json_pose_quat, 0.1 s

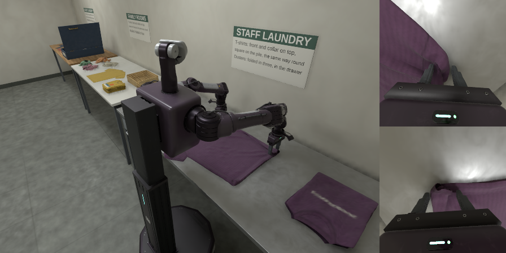R 621 -247 829, 0 1 -100, -100 5 0, 68. L 667 243 821, 1 -7 -100, 95 30 -1, 44. Base. Camera -429 -747 1693, 52 66 -54, 77 -64 -4
{"right": {"position": [0.621, -0.247, 0.829], "rotation": [0.004, -0.690, 0.724, 0.000], "gripper": 0.068}, "left": {"position": [0.667, 0.243, 0.821], "rotation": [0.025, 0.592, 0.805, -0.023], "gripper": 0.044}, "base": [0.000, 0.000, 0.000]}

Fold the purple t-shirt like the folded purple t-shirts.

{"left": {"position": [0.667, 0.243, 0.820]}}
